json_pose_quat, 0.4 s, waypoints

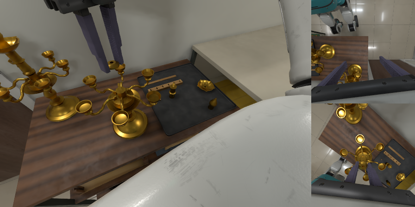R 420 -91 299, 0 1 -100, 36 -93 -1, 33. L 450 260 324, 0 0 -100, 0 100 0, 128. Base. Head -32 52. Camera 134 -40 476, 53 -33 -78, -53 -85 0
{"right": {"position": [0.420, -0.091, 0.299], "rotation": [0.004, -0.983, -0.185, 0.000], "gripper": 0.033}, "left": {"position": [0.450, 0.260, 0.324], "rotation": [0.000, -0.001, 1.000, 0.000], "gripper": 0.128}, "base": [0.000, 0.000, 0.000], "head": [-0.558, 0.900]}

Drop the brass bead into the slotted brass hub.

{"right": {"position": [0.419, -0.092, 0.252], "rotation": [0.004, -0.983, -0.185, 0.001], "gripper": 0.024}, "head": [-0.557, 0.900]}
